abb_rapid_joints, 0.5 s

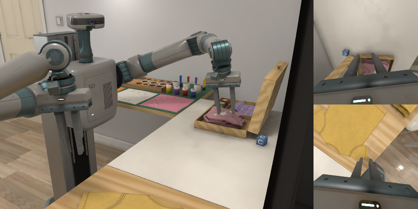R joints 125 76 -93 119 -70 110 -74, 434 -445 182, 8 0 -100, -86 -50 -7, 24. L joints 114 21 -102 83 -79 99 -21, 671 149 145, 9 22 -97, -98 -16 -13, 47. Torso joints 466. Base. Camera 980 -897 549, -49 80 -33, 85 52 -1
T_ROB_R: MoveAbsJ [125.4,76.2,-92.7,118.7,-69.7,109.7,-74.2], vmax, fine, tool0;
T_ROB_R: g_MoveTo 23.9;
T_ROB_L: MoveAbsJ [114.2,21.5,-101.7,83.0,-78.6,98.9,-21.4], vmax, fine, tool0;
T_ROB_L: g_MoveTo 46.7;
Set_torso [465.7];
Set_base [0.0,0.0,0.0];

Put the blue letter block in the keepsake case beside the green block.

T_ROB_L: MoveAbsJ [110.0,10.7,-104.7,59.5,-85.1,100.5,-50.1], vmax, fine, tool0;
